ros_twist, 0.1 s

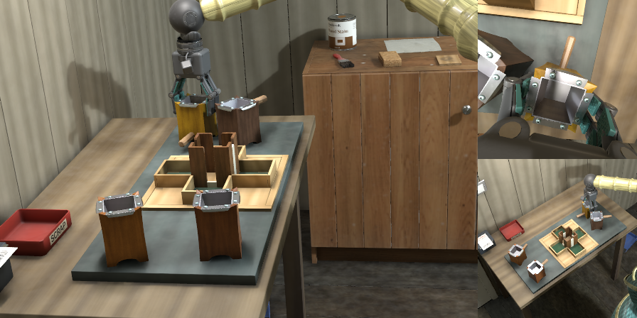R 737 -624 105, 0 0 -100, 89 -46 0, 80. Camera 775 1277 727, -7 -92 -38, -99 10 -8

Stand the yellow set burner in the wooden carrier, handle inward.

twist: {linear: {x: 0.001, y: 0.000, z: 0.042}, angular: {x: 0.00, y: 0.00, z: 0.00}}
gripper: {position: 0.068}
